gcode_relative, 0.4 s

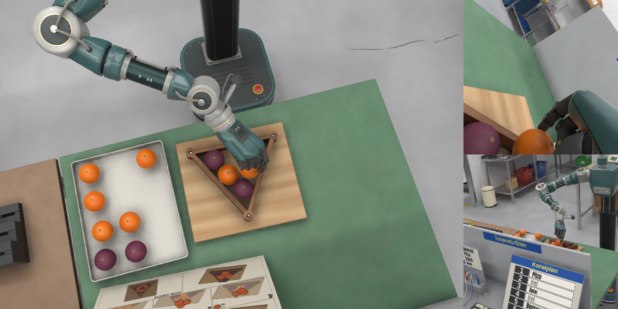R 600 -90 99, 42 -4 -91, 68 68 28, 30, tips 15 16 124, 15 77 125, 7 45 63, -10 43 56, -22 42 51. Base. Camera 813 -194 1100, -24 6 -97, 25 97 0

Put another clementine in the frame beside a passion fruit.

G91 G1 X-0.8 Y1.3 Z-7.4 A0.0 B0.0 C0.0 S14.4
